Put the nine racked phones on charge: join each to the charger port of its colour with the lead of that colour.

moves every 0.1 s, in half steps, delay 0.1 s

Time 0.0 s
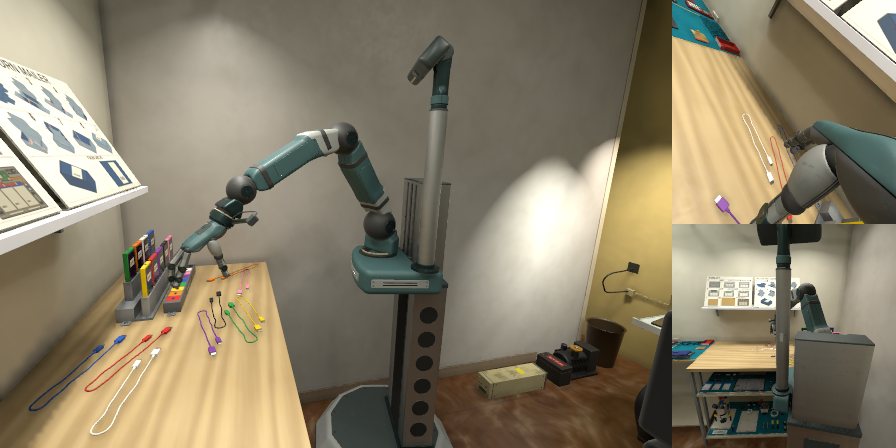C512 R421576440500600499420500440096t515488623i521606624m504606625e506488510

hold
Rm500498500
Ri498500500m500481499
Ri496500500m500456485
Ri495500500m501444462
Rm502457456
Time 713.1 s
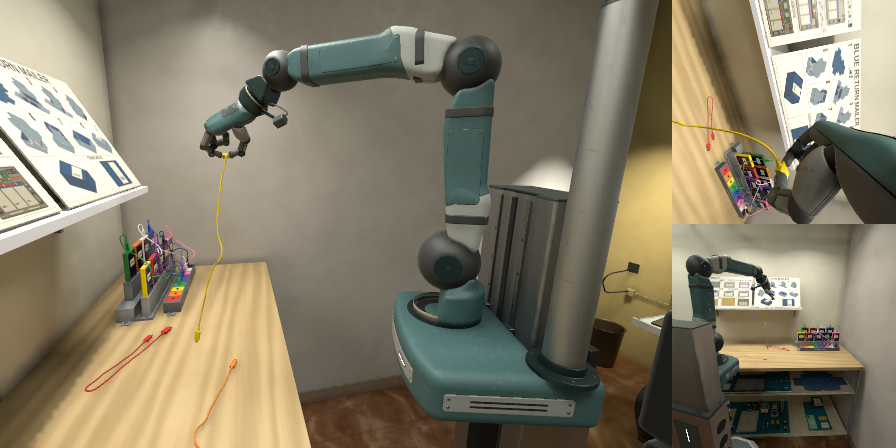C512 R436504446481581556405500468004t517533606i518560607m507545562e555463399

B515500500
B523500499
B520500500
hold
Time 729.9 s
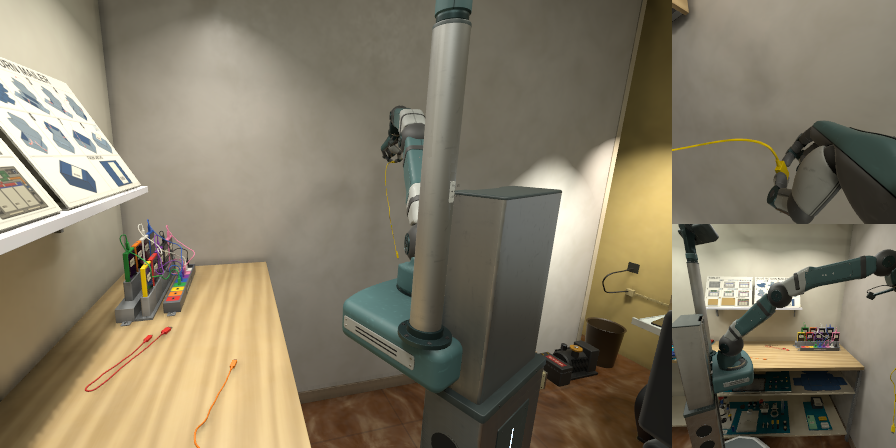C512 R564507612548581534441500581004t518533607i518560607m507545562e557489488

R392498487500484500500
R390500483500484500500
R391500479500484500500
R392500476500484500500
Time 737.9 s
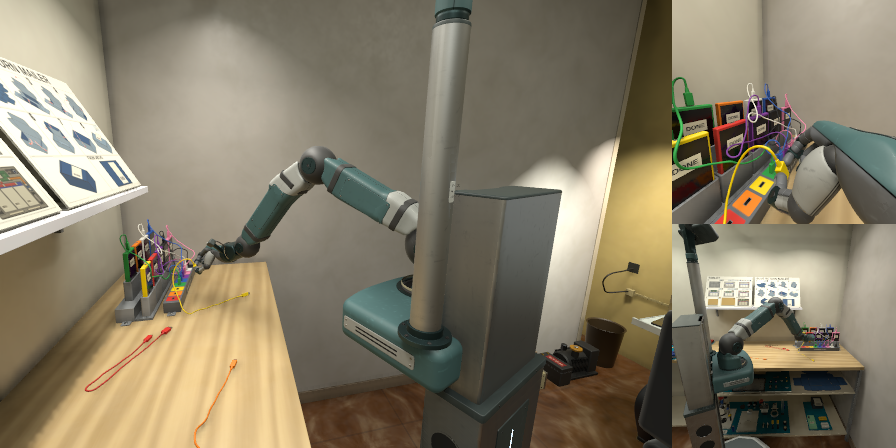C512 R383600514424564487468480593004t517533607i518560607m507545562e487513466

R463540517469514528500t501512495i502489494
R460538514475510522500t502513494i503488493
R459532510485506513500t502513493
R460524506494500506500
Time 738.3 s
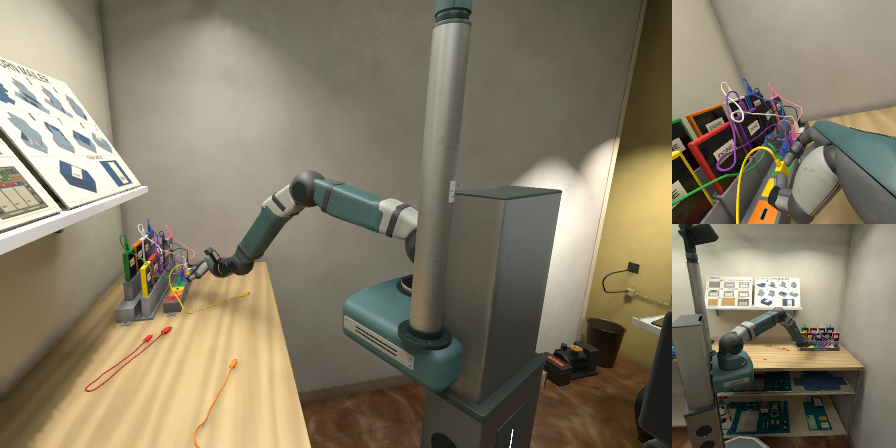C512 R374607517412545484480495598004t517533607i520560608m507545562e482528467

R463518503
R470516503t501511495i498489493
R482508503t501509496i498490494
R494502502500500500500t501505498i499494496
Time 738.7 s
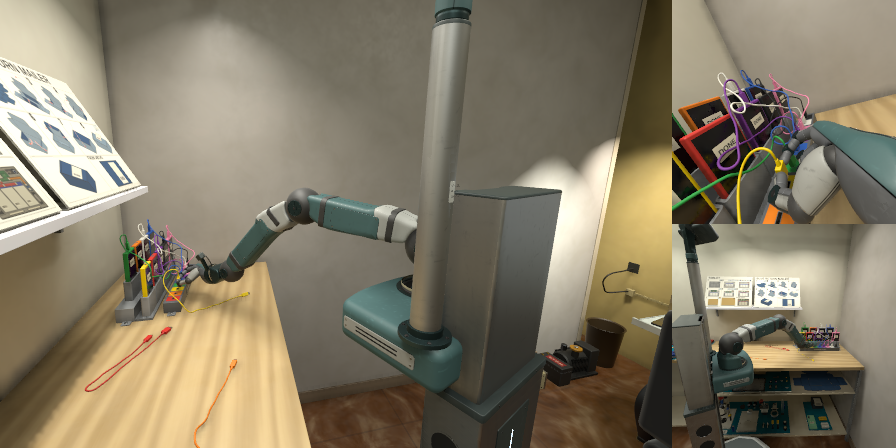C512 R367611518412544482479497598004t517534606i521560608m507545562e480536467

hold
Rt501506497
hold
hold
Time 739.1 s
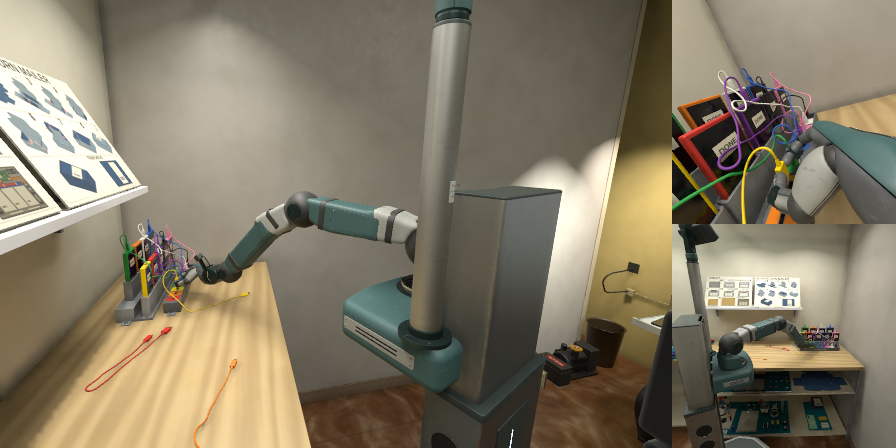C512 R366611518412544482479497598004t518533607i519560607m507545562e480537467

hold
hold
hold
hold
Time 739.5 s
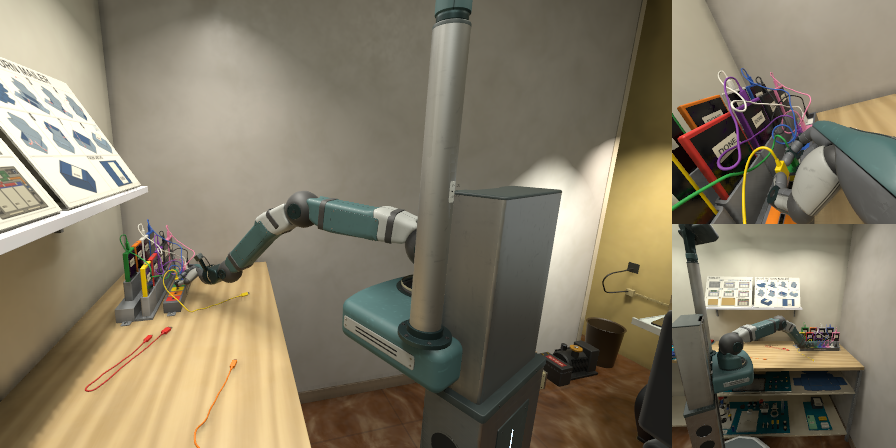C512 R366611518412544482479497598004t518533607i519560607m507545562e480537467

hold
hold
hold
hold
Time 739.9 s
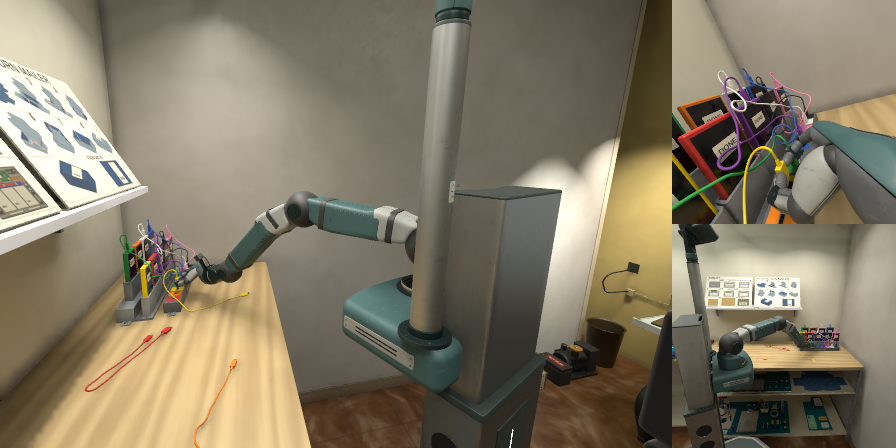C512 R366611518412544482479497598004t518533606i519560607m507545562e480537467

hold
hold
hold
hold
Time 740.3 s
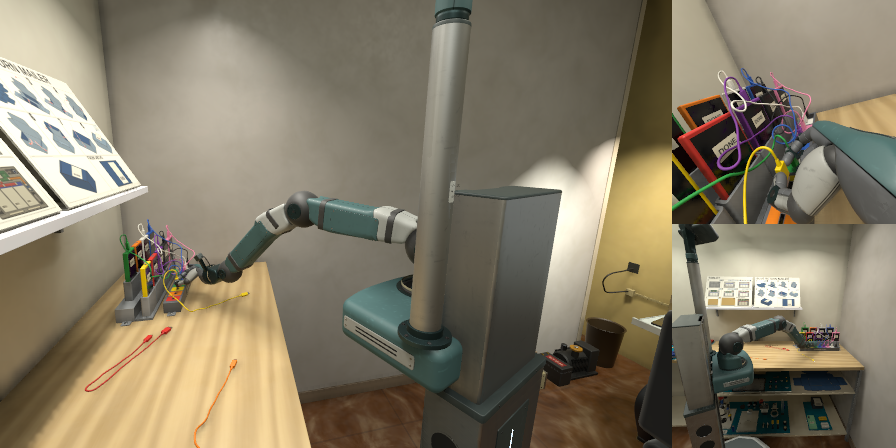C512 R366611518412544482479497598004t518533606i519560607m507545562e480537467

hold
hold
hold
hold
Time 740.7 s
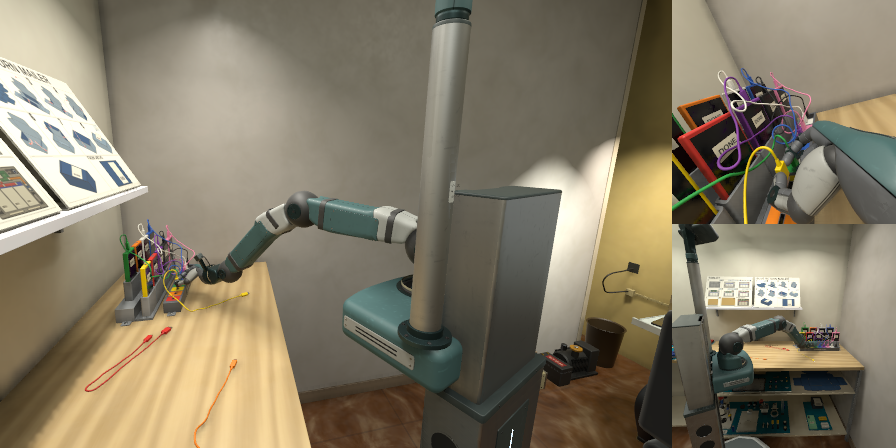C512 R366611518412544482479497598004t518533606i519560607m507545562e480537467

hold
hold
hold
hold
